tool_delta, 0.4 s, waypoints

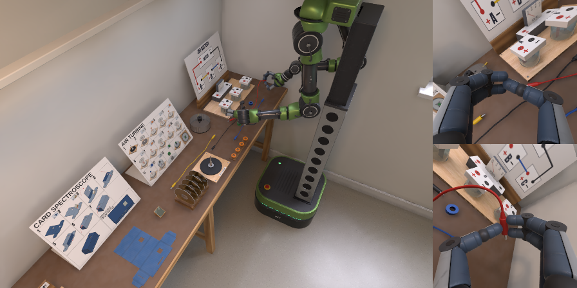R 294 1160 1649, -78 38 50, 4 -76 64, 5, tips 0 -12 127, 12 10 130, -12 11 130. L 53 1200 1378, -59 41 70, 79 48 38, 0, tips 0 6 128, 12 -4 130, -12 -4 130. Base. Camera 2138, -2 73 68, 100 2 0

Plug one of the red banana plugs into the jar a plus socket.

R477495427530489477495t500509494i500493497m500493496 L525548477466494549527t500516501i500483500m500482500 B500500500
